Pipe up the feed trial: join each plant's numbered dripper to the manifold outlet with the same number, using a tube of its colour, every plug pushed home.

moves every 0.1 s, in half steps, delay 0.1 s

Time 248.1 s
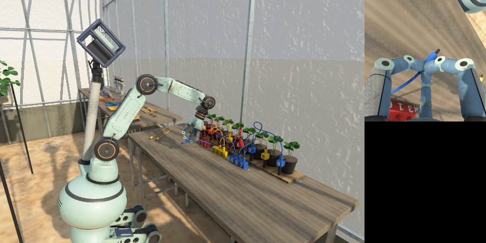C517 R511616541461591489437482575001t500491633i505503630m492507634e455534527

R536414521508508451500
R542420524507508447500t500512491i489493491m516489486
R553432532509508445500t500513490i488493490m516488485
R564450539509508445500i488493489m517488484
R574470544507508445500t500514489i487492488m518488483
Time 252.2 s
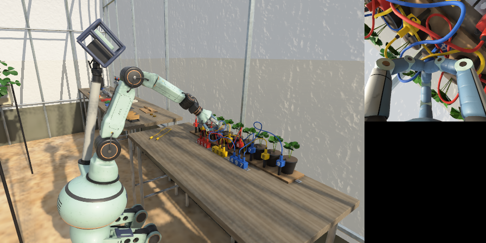C517 R557606564575566503468533589000t500492633i505503630m492507634e440527527

R500500500
R502496502
R504496504
R509496507
R511498511
R511500515
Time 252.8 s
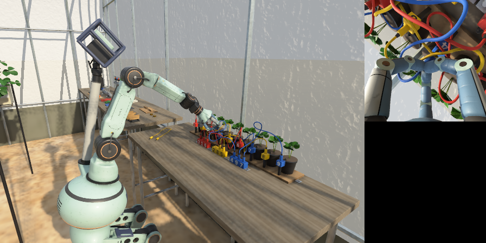C517 R558606564575566503467533589000t500492633i505503630m492507634e441527527

R511500513
R507500507
R502500502
hold
hold
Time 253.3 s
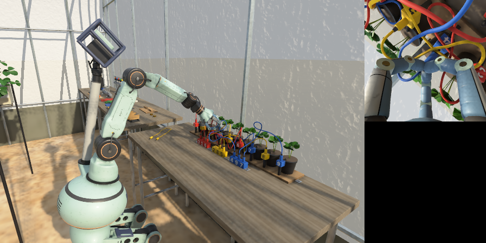C517 R560605567575566503468533589000t500492633i505503630m492507634e443528529

R500496500504500496500
R498494498503500494500
R496496498502500496500
hold
hold
